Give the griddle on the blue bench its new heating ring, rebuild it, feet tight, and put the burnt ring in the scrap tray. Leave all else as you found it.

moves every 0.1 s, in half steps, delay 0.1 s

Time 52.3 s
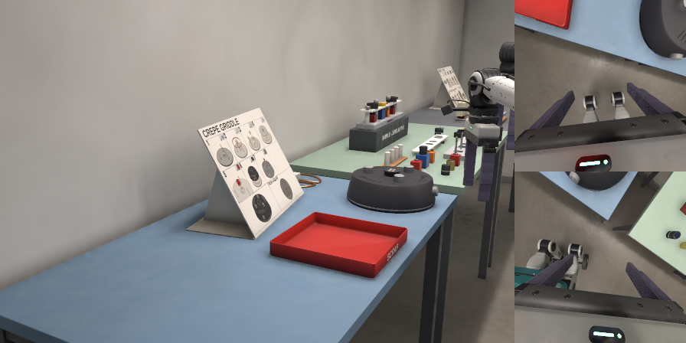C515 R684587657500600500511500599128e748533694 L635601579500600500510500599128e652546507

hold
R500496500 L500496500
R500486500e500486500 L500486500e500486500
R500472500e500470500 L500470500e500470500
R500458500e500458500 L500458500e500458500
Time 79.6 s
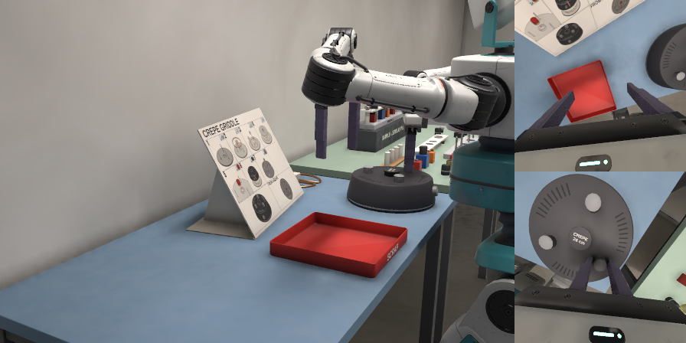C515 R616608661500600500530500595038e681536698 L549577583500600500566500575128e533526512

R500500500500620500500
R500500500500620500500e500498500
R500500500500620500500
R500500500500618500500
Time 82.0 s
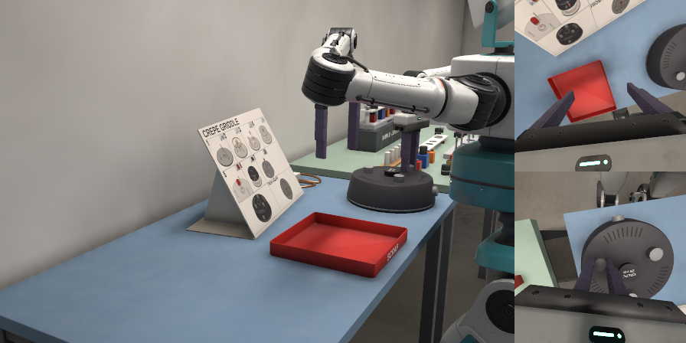C515 R615608661500600500435500424029e680535698 L549577583500600500566500575128e533526512

R500498500500380500500
R500498500500382500500 L500500500
R500500500500382500500e500500500
R500500500500380500500
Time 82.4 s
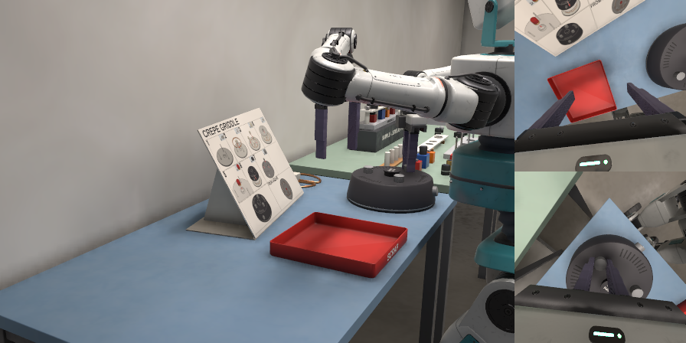C515 R615608661500600500519500402029e680536698 L549577583500600500566500575128e533526512

R501500502500380500500
R501500502500380500500
R501500502500380500500e502494499
R501498502500380500500
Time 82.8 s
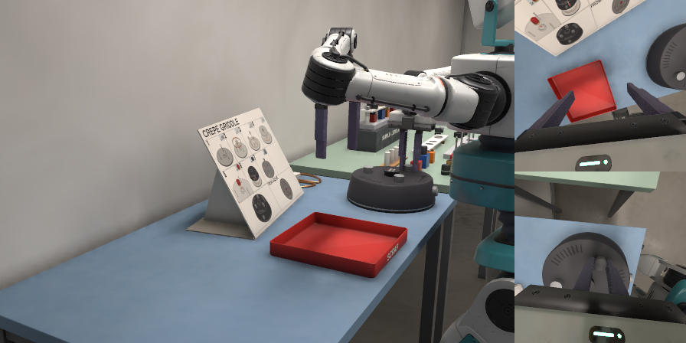C515 R616608660500600500589500454029e680536698 L549577583500600500566500576128e533526512

R499500503500380500500
R499500503500382500500
R499500503500382500500
R499500503500380500500e497496499
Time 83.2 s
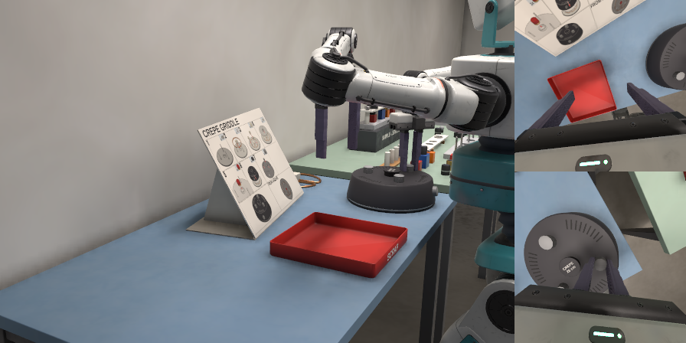C515 R616608660500600500591500541029e681536698 L549577583500600500566500575128e533526512

R499500503500380500500
R499500503500380500500
R498498501500380500500
R498498501500390500510
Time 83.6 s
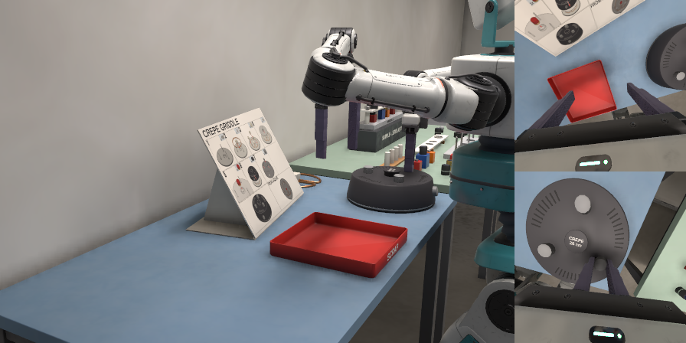C515 R616608661500600500525500597029e681536698 L549577583500600500566500575128e533526512

R498500501500432500500e500494500
R498500501500474500500
hold
hold
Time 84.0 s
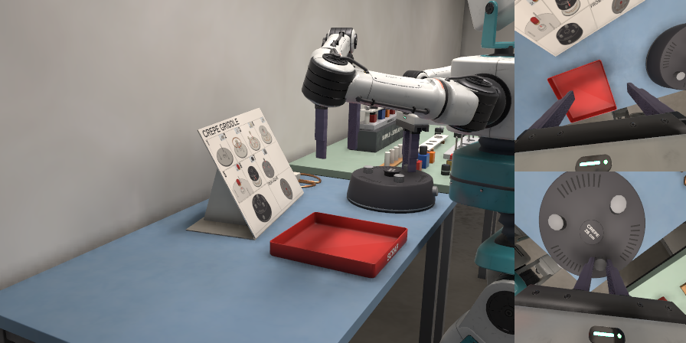C515 R616607661500600500482500598038e681536698 L549577583500600500566500575128e533526512

hold
hold
hold
R500500500500550500500
R500500500500600500500
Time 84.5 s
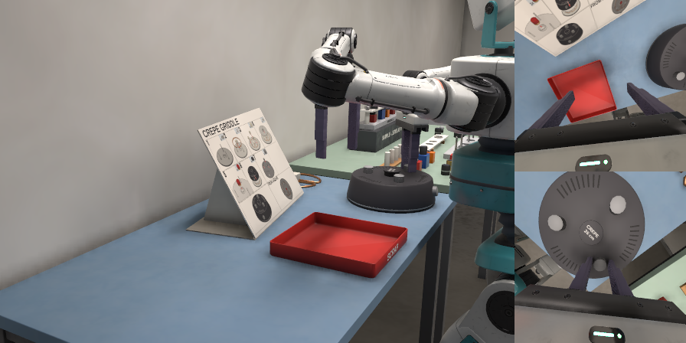C515 R615607661500600500487500599039e681536698 L549577583500600500566500575128e533526512

R500500500500618500500
R500500500500620500500
R500500500500620500500e500492500
R500500500500620500500
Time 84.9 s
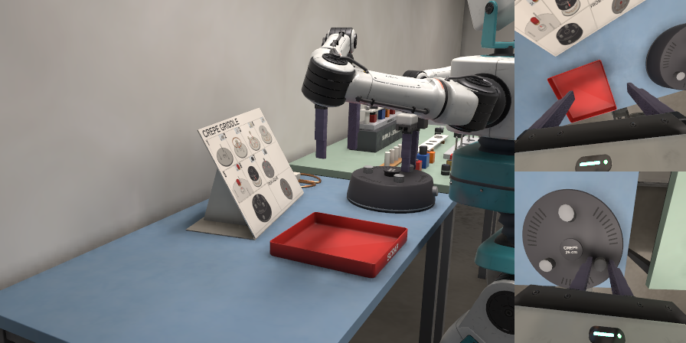C515 R616608661500600500568500573039e681536698 L549577583500600500566500575128e533526512

R500498500500620500500
R500500500500620500500
R500500500500618500500
R500500500500618500500e500498500
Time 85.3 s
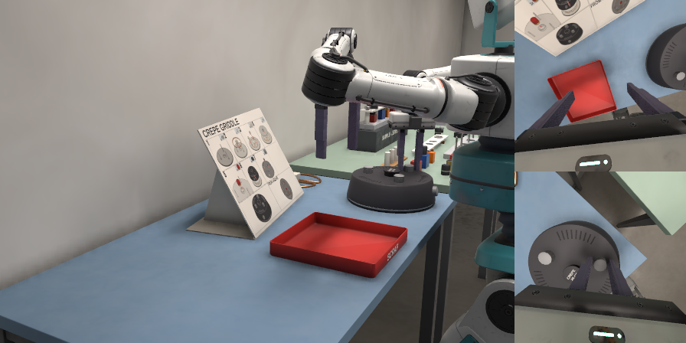C515 R616607661500600500600500492039e680536698 L549577583500600500566500575128e533526512

R500500500500620500500
R500500500501620502500
R500500500501620502500e502496499
R500500500500620500500
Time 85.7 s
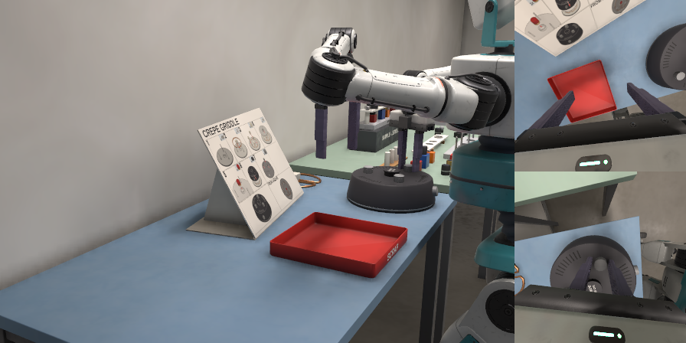C515 R616607661500600500556500417039e680536698 L549577583500600500566500575128e533526512

R500500500500618500500
R500500500500618500500e500496500
R500500500500620500500
R500500500500620500500
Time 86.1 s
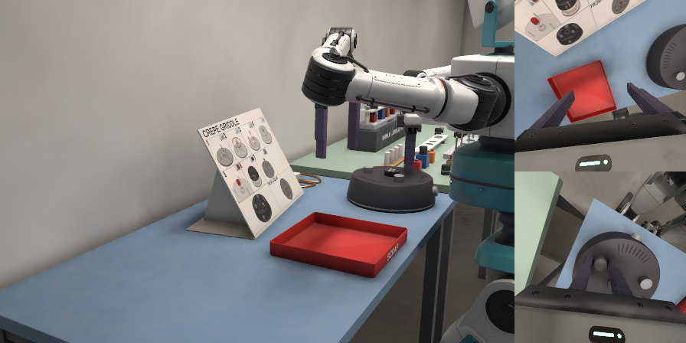C515 R615607661500600500470500405039e680535698 L549577583500600500566500575128e533526512

R500500500500620500500
R500500500500620500500e497494499
R500500500500618500500
R500500500500610500462
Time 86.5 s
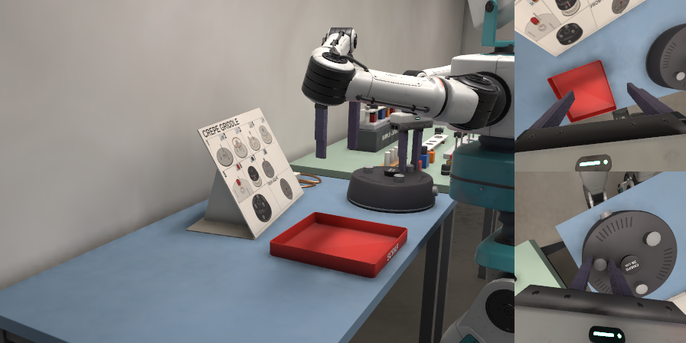C515 R615607661500600500407500464039e680535698 L549577583500600500566500575128e533526512

R500500500500568500500
R500500500
hold
R499500498500492500500
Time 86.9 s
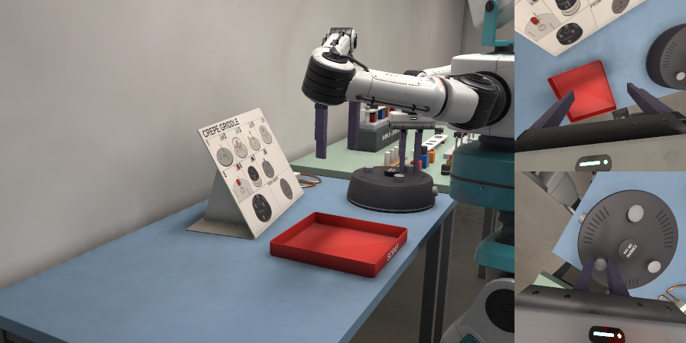C515 R616607661500600500400500504029e681535698 L549577583500600500566500575128e533526512

R499500498500450500500
R499500498500406500500e503496501
R500500500500384500500
R500500500500380500500
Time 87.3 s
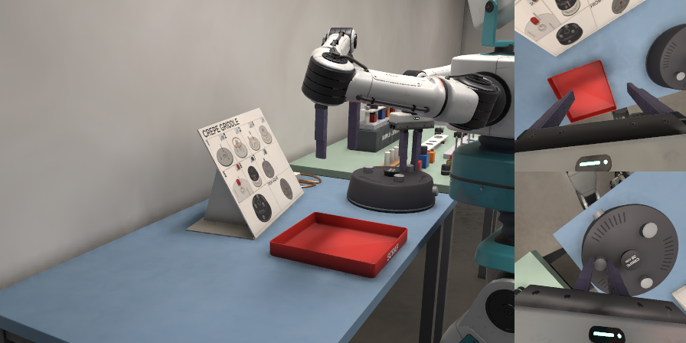C515 R616607661500600500409500459029e680535698 L549577583500600500566500575128e533526512

R500500500500380500500
R500500500500380500500e500498500
R500500500500380500500
R500500500500380500500
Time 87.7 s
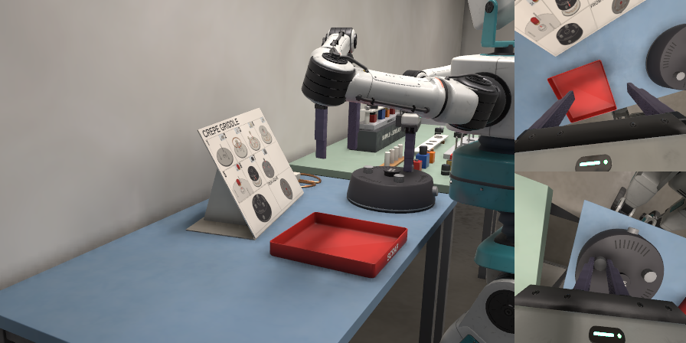C515 R615607661500600500476500403029e680535698 L549577583500600500566500575128e533526512

R500500500500382500500
R500500500500382500500e500500500
R501500502500380500500
R501500502500380500500
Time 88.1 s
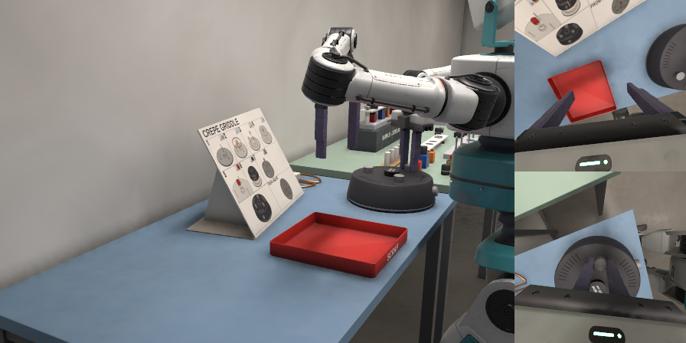C515 R615607661500600500561500421029e680535698 L549577583500600500566500575128e533526512

R501500502500380500500e502496499
R501500502500380500500
R499500503500380500500
R499500503500382500500
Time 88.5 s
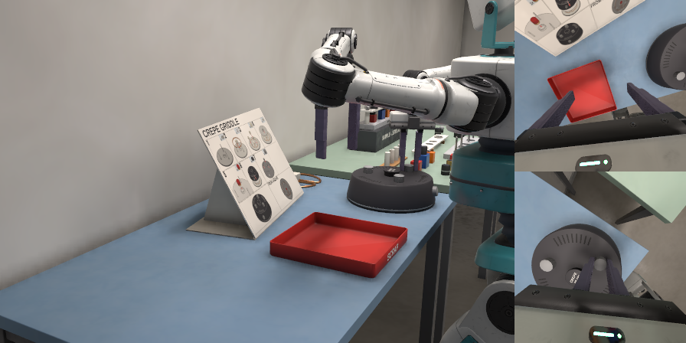C515 R616607660500600500600500499029e681535698 L549577583500600500566500575128e533526512

R499500503500382500500
R499500503500380500500e500498500
R498498501500380500500
R498498501500380500500
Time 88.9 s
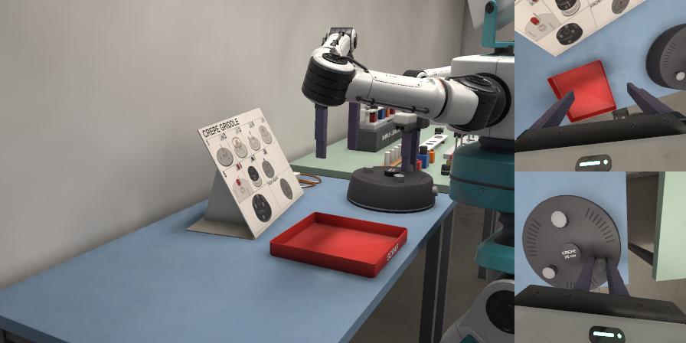C515 R616607661500600499564500577029e681536698 L549577583500600500566500575128e533526512

R498498501500380500500e496496499
R498496501501390502500
R498498501501430502500
hold
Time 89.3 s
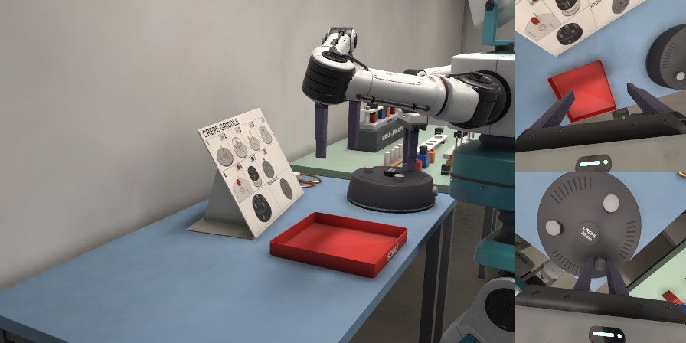C515 R616607661500600500486501599029e681535698 L549577583500600500566500576128e533525512

hold
hold
R500476500501510502500
R492452503500526500500
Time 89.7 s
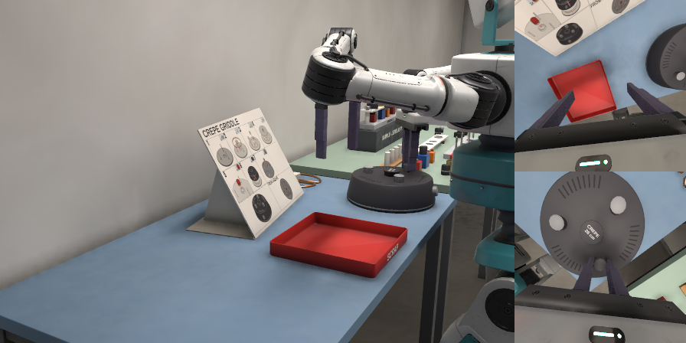C515 R616606661500600500483500599029e681536698 L549577583500600500566500576128e533525512

R463446508500560500500
R431454515500592500500e444470490
R410472522499608498500
R401486525500612500500
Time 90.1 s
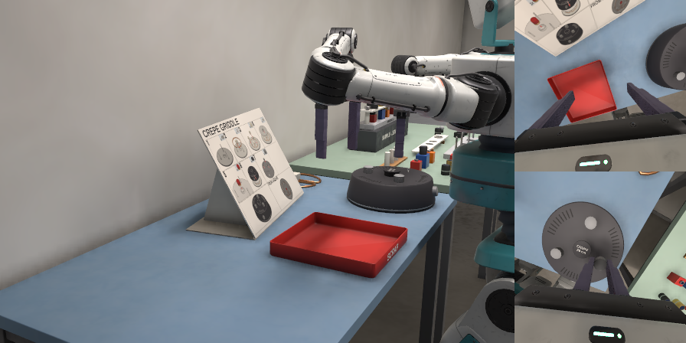C515 R605596663500600500534500594029e675531697 L549577583500600500566500575128e533526512

R399496526501612502500
R399500526503612501500
R397502527503610501500e423492465
R396504525503610501500e420494458
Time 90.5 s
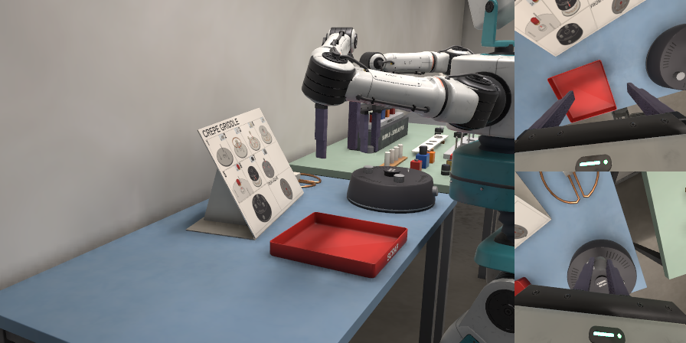C515 R583595669501600499593499537029e657529692 L549577583500600500566500575128e533526512

R397508527501612504500e421500453
R403520525501612504500
R424550519503612501500
R449578513503610501500
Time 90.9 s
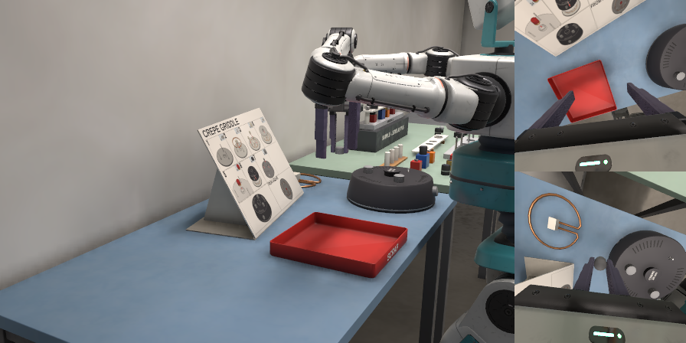C515 R562597674501600499589499455029e639529681 L549577583500600500566500575128e533526512

R475592508503602503500
R493592504503594501500
R501586502501588502500
R500578500501576502500
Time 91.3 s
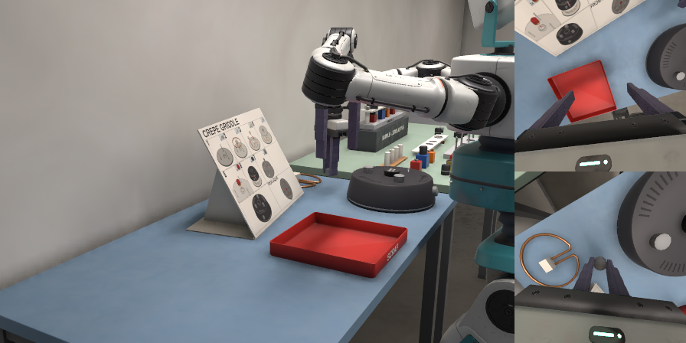C515 R557616675501600500534500406029e632538676 L549577583500600500566500575128e533526512

R502556499500546500500
R500534500500516500516
R500516500
R500508500
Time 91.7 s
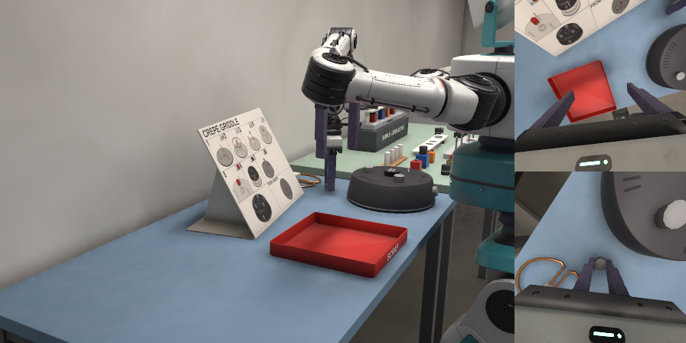C515 R558627675500600500506500400030e631544675 L549577583500600500566500575128e533526512

hold
hold
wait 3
R500476500
R500452500500504500500
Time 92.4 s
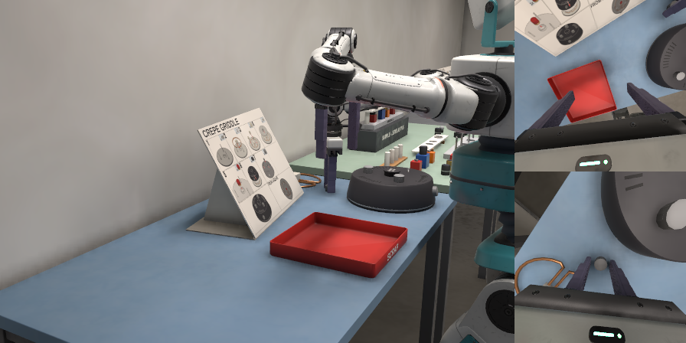C515 R558628675500600500507500400045e631545675 L549577583500600500566500575128e533526512

R500432500500522500500
R502420499500544500500
R508404493500560500500
R518396483500570500500
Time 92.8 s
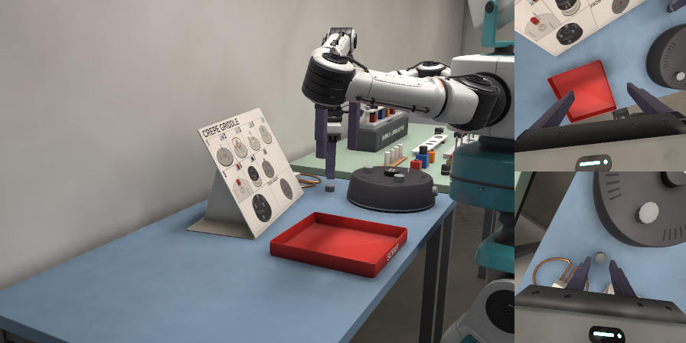C515 R558614675500600500490500401045e633538677 L549577583500600500566500575128e533526512

R536406464499572498500
R556426447499574498500
R572454431499574498500e551450527
R581478422499574498500e548460524
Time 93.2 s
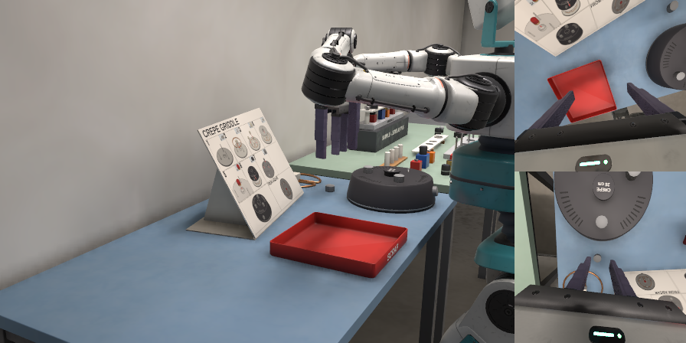C515 R565594668499600500441500420045e639525681 L549577583500600500566500575128e533526512

R584496418497574499500
R584502417497574499500
R585506416497574499500
R584512418499572498500
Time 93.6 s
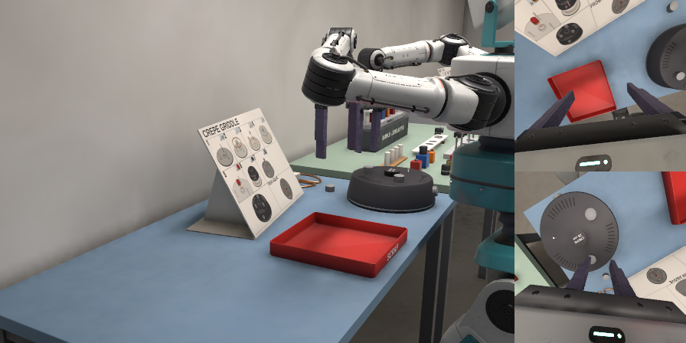C515 R583591651499600501407499463045e650518686 L549577583500600500566500575128e533526512

R578526425497572497500
R567538435497566497500
R540540461497540499500
R514532485499514498500
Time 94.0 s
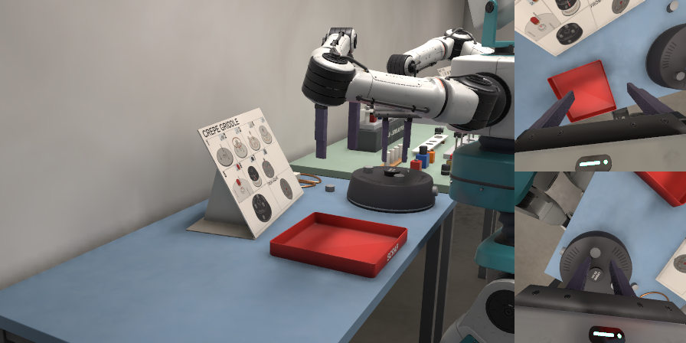C515 R599596635499600501401499515045e653515686 L549577583500600500566500576128e533526512

R501518497
hold
hold
hold
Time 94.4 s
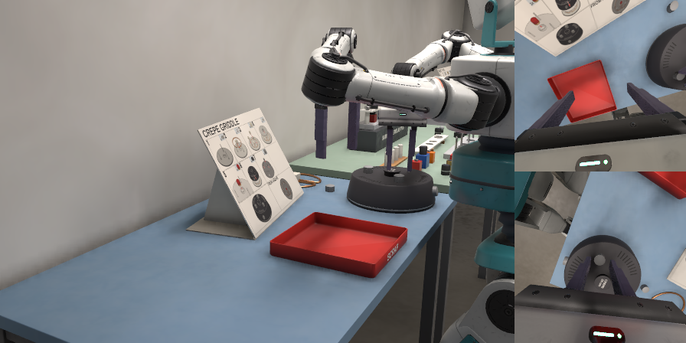C515 R601600633500600500402500521045e651516686 L549577583500600500566500575128e533526512

R502520499498502501500
R502536499
R502536499500502500500e491510499
R499524498500500500460
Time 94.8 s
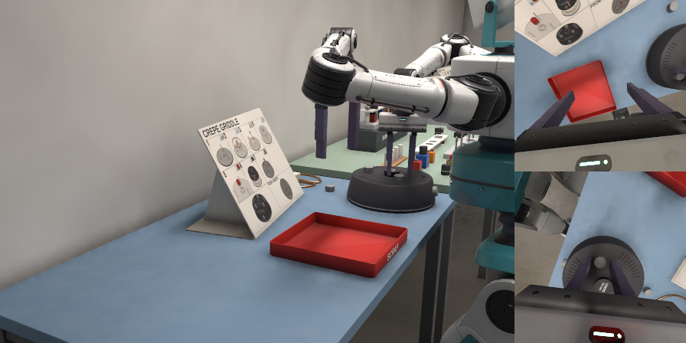C515 R601605633500600500402500522045e651518687 L549577583500600500566500575128e533526512

R500514500500500500460
R501508502500500500460
hold
R500500500500500500461
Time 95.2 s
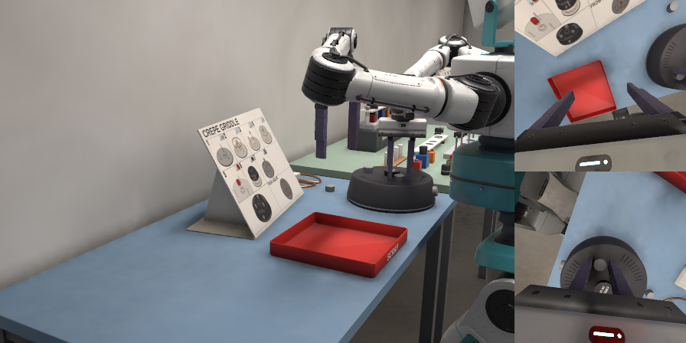C515 R601608633500600500402500522030e650519686 L549577583500600500566500575128e533526512

hold
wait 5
R499500498500450500500
R499500498500400500500
R499500498500382500500
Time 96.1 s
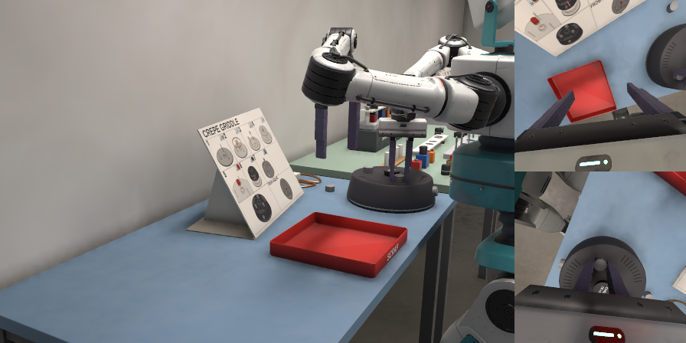C515 R601608633500600500400500508029e650520687 L549577583500600500566500575128e533526512

R499500498500380500500
R499500498500380500500e501504502
R500500500500380500500
R500500500500380500500
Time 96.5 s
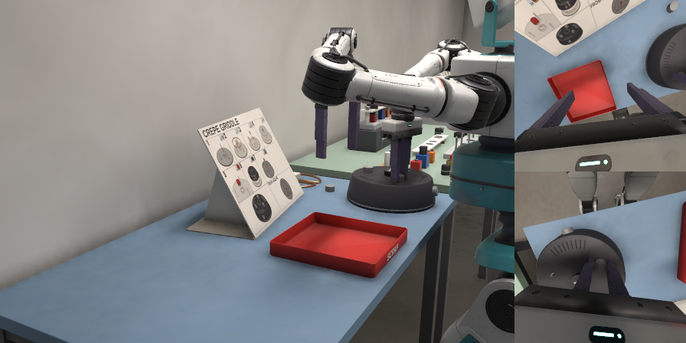C515 R601608633500600500431500428029e650522687 L549577583500600500566500575128e533526512

R500500500500380500500
R500500500500380500500
R500500500500380500500
R500500500500380500500e500502500
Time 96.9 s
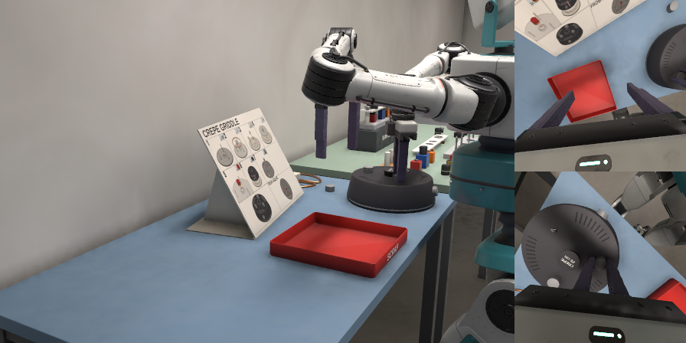C515 R601608633500600500514500401029e650525688 L549577583500600500566500575128e533526512

R500500500500380500500
R500500500500380500500
R500500500500382500500
R500500500500382500500
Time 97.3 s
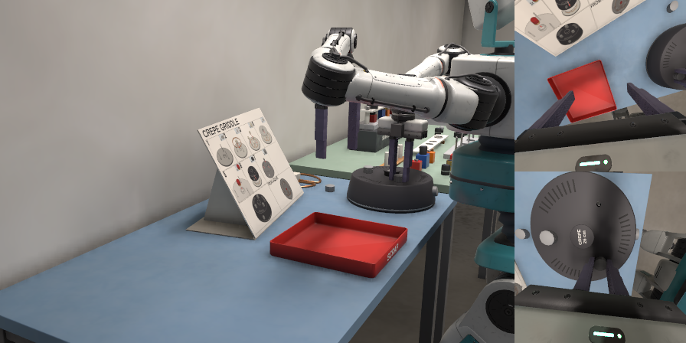C515 R601608633500600500586500449029e650526688 L549577583500600500566500575128e533526512

R500500500500380500500
R500500500500380500500e500502500
R500500500500380500500
R500500500500380500500
